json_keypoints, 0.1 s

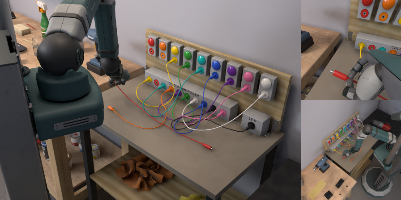R 344 458 930, -24 48 -85, 96 26 -12, 0, tips 17 36 106, 19 52 108, 6 45 63. Base. Camera -62 -852 1656, 35 79 -51, 91 -41 -1
{"arm": {"points": [373.0, 400.9, 1032.0, 334.9, 455.4, 931.6, 354.0, 460.6, 929.2], "thumb": [16.7, 36.1, 106.5], "index": [19.2, 52.0, 108.2], "middle": [6.4, 44.5, 62.9]}, "base": [0.0, 0.0, 0.000]}

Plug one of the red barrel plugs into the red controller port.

{"arm": {"points": [395.0, 393.4, 1050.0, 353.0, 457.6, 957.2, 372.2, 458.9, 951.5], "thumb": [17.7, 42.2, 103.8], "index": [20.2, 47.0, 105.3], "middle": [6.4, 44.0, 63.3]}, "base": [-0.1, 0.0, 0.000]}
